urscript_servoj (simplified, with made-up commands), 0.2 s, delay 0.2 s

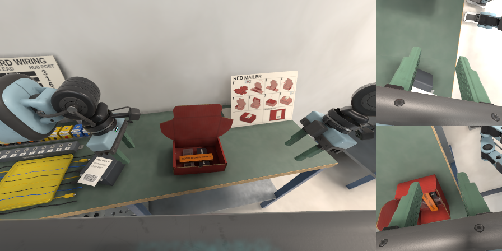R joints 69 82 -54 119 105 -86 -54, 346 -356 226, 1 32 -95, -100 0 -1, 48. L joints 102 55 -88 128 -83 83 -17, 346 187 228, 0 -17 -98, -100 0 0, 47. Torso joints 511. Base. Head -1 45. Camera 104 -1 589, 71 -2 -71, -2 -100 0
right: servoj([1.2093, 1.4326, -0.9457, 2.0794, 1.8272, -1.4975, -0.9405])
right: rq_move(145)
left: servoj([1.7889, 0.9560, -1.5347, 2.2267, -1.4437, 1.4490, -0.3034])
left: rq_move(145)
set_torso([0.511])
set_base([0.000, 0.000, 0.0000])
set_head([-0.0219, 0.7841])

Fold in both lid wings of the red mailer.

right: servoj([1.2099, 1.4297, -0.9456, 2.0806, 1.8261, -1.4979, -0.9365])
left: servoj([1.7884, 0.9578, -1.5350, 2.2260, -1.4439, 1.4491, -0.3059])
set_base([-0.013, -0.055, 0.0401])
set_head([-0.0243, 0.7840])
